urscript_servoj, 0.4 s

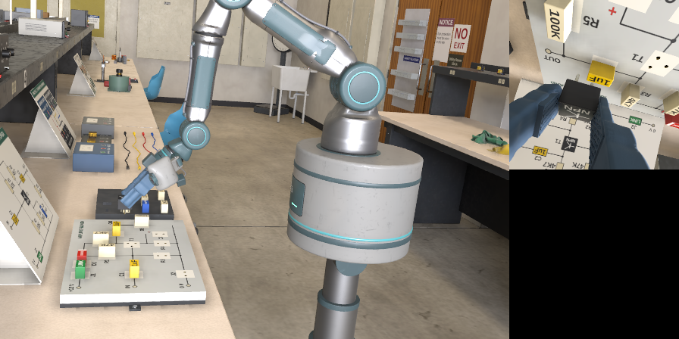R joints 0 53 123 -6 -37 1, 611 15 121, 65 7 -76, -10 99 0, 37. Torso joints 422. Base. Camera 498 1468 597, -14 -96 -24, -99 12 9
servoj([0.0030, 0.9227, 2.1423, -0.1128, -0.6395, 0.0120])
rq_move(151)
set_torso([0.422])
set_base([0.000, 0.000, 0.0000])

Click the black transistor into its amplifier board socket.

servoj([-0.2170, 0.9717, 2.1653, 0.1082, -0.7105, 0.0040])
rq_move(178)
set_base([0.000, 0.000, 0.0001])
